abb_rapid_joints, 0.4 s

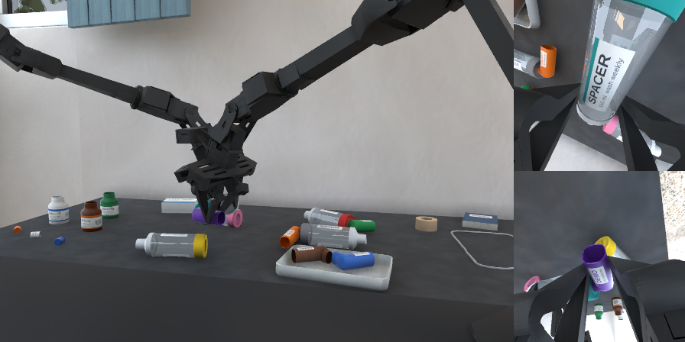R joints 60 30 83 0 44 -11, 340 10 885, 20 34 -92, -94 34 -8, 22. L joints 47 39 69 6 50 36, 455 20 880, 20 -34 -92, 17 94 -31, 41. Camera -369 -242 1060, 97 23 -12, 23 -97 1
T_ROB_R: MoveAbsJ [59.8,29.7,83.5,-0.2,43.8,-11.2], vmax, fine, tool0;
T_ROB_R: g_MoveTo 21.9;
T_ROB_L: MoveAbsJ [47.2,38.6,68.7,5.9,50.1,36.4], vmax, fine, tool0;
T_ROB_L: g_MoveTo 41.2;

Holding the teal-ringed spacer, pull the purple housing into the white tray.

T_ROB_R: MoveAbsJ [60.2,29.6,83.4,-1.1,43.9,-10.9], vmax, fine, tool0;
T_ROB_R: g_MoveTo 11.8;
T_ROB_L: MoveAbsJ [47.2,38.4,68.4,5.8,51.0,36.5], vmax, fine, tool0;
T_ROB_L: g_MoveTo 31.2;
